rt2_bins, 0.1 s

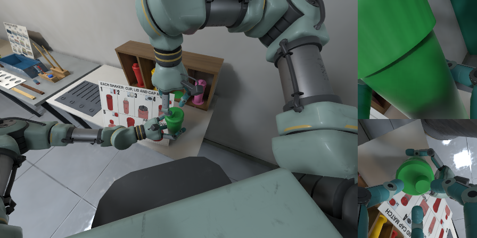R 372 -70 1155, 3 -2 -100, 0 100 -2, 43, tips 0 -30 147, 25 15 146, -26 15 147. L 391 -101 1018, 10 -99 -10, -99 -10 -2, 43, tips 0 36 146, 21 -14 145, -23 -15 144. Base. Head -15 52. Camera 99 -19 1438, 59 -16 -79, -26 -97 0

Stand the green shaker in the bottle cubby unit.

0 138 115 130 128 128 128 177 128 128 128 128 128 128 128 128 128 128 128 128 128 128 128 204 128 128 128 128 128 128 128 128 128 128 128 128 128 128
